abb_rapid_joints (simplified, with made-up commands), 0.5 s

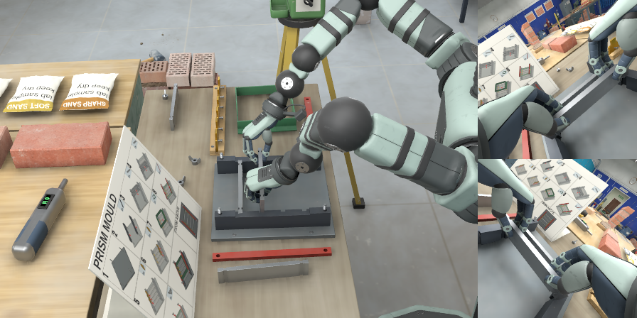R joints 123 27 41 103 16 -1 -34, 539 -63 86, -11 24 -96, 89 45 1, 4, tips 14 29 104, 21 48 105, 4 45 105, -10 42 102. L joints 127 15 44 117 38 25 19, 515 51 80, 9 -30 -95, -99 -16 -4, 4, tips 13 -28 104, 17 -45 105, 3 -45 105, -11 -43 102. Torso joints 722. Base. Camera 278 1127 1065, 20 -75 -63, -97 -22 -5
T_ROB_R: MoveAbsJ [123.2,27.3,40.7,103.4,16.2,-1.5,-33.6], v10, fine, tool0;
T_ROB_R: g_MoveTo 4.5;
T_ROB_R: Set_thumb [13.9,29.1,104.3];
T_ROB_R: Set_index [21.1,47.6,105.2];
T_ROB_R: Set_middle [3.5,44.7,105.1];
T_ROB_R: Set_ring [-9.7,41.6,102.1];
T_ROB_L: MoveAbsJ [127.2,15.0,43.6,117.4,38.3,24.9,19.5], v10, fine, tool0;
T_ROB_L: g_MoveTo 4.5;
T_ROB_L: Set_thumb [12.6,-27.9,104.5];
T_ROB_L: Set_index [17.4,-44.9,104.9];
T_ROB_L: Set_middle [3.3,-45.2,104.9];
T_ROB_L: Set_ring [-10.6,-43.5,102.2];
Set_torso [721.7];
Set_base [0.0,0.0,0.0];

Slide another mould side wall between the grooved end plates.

T_ROB_R: MoveAbsJ [122.7,27.2,40.4,103.0,15.8,-1.8,-34.2], v10, fine, tool0;
T_ROB_R: g_MoveTo 0.0;
T_ROB_R: Set_thumb [12.3,54.5,92.2];
T_ROB_R: Set_index [16.5,32.3,98.4];
T_ROB_R: Set_middle [3.8,39.2,102.7];
T_ROB_R: Set_ring [-9.9,39.7,100.8];
T_ROB_L: MoveAbsJ [126.7,14.7,43.4,116.8,38.2,25.0,19.4], v10, fine, tool0;
T_ROB_L: g_MoveTo 0.0;
T_ROB_L: Set_thumb [15.9,-54.6,93.3];
T_ROB_L: Set_index [16.4,-30.8,98.9];
T_ROB_L: Set_middle [3.6,-41.7,103.2];
T_ROB_L: Set_ring [-9.0,-34.1,97.9];
Set_base [-0.1,0.0,0.0];
